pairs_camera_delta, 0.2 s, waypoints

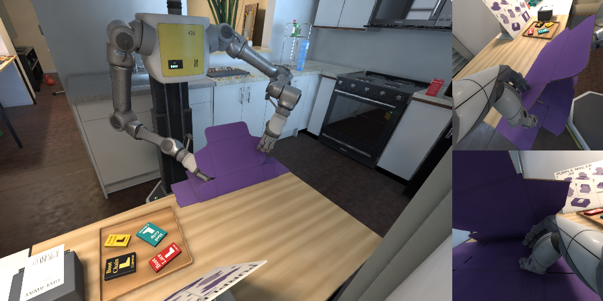R -49 101 911, 77 50 40, 30 27 -92, 31, tips 15 28 133, 25 73 135, 7 76 135, -9 80 131. L 163 -37 941, -32 62 72, 27 -66 70, 65, tips 12 -10 134, 24 -90 135, 6 -92 135, -11 -92 131. Base. Camera 1397, 5 -84 -53

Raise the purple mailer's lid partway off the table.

R: position x=+0 y=+10 z=+4 rotation rx=+1.4 ry=+0.2 rz=+0.7 grip=-6 thumb thumb_x=+0 thumb_y=+4 thumb_z=+0 index index_x=+0 index_y=-1 index_z=+0 middle middle_x=+0 middle_y=-1 middle_z=+0 ring ring_x=-2 ring_y=-1 ring_z=+0 | L: position x=+1 y=+2 z=-1 rotation rx=+0.5 ry=+0.0 rz=+0.3 grip=-1 thumb thumb_x=+0 thumb_y=+0 thumb_z=+0 index index_x=+0 index_y=+1 index_z=+0 middle middle_x=+0 middle_y=+0 middle_z=+0 ring ring_x=+0 ring_y=+0 ring_z=+0 | base forward=+0 left=+0 turn_left=+0.0
